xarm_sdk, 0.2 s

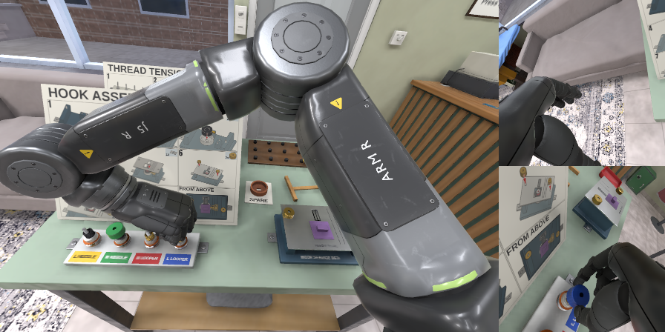R 385 -36 68, 0 -1 -100, -38 -92 1, 9, tips 5 29 123, 21 63 126, 7 44 66, -9 40 58, -21 40 53. L 420 370 312, 0 0 -100, -100 0 0, 96, tips 15 12 123, 21 -106 124, 4 -106 125, -13 -107 122, -28 -104 102. Base. Head -29 32. Camera 153 -41 417, 65 -41 -64, -48 -87 8
right.set_servo_cartesian([385.4, -35.6, 68.1, 179.7, -0.3, -22.3])
right.set_gripper_position(80)
right.move_thumb(5.5, 29.3, 122.8)
right.move_index(20.6, 63.0, 125.6)
right.move_middle(6.5, 43.8, 66.2)
right.move_ring(-9.5, 40.2, 58.4)
right.move_little(-21.1, 39.8, 52.9)
left.set_servo_cartesian([419.6, 370.2, 311.7, 179.8, 0.0, -89.9])
left.set_gripper_position(850)
left.move_thumb(15.1, 12.0, 123.1)
left.move_index(21.1, -105.7, 124.2)
left.move_middle(4.0, -106.2, 125.3)
left.move_ring(-12.5, -106.9, 121.5)
left.move_little(-28.1, -104.4, 102.2)
base.move(0.0, 0.0, 0.0)
head.move(-28.9, 32.1)

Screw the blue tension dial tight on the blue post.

right.set_servo_cartesian([384.1, -34.9, 69.0, 179.8, 0.0, -42.8])
right.set_gripper_position(0)
right.move_thumb(22.6, 55.5, 114.0)
right.move_index(19.9, 36.5, 113.8)
right.move_middle(6.5, 43.8, 63.6)
right.move_ring(-9.5, 40.8, 57.2)
right.move_little(-21.0, 40.4, 51.7)
left.set_servo_cartesian([419.2, 370.1, 311.8, 179.9, -0.1, -89.9])
base.move(0.0, 0.1, 0.0)
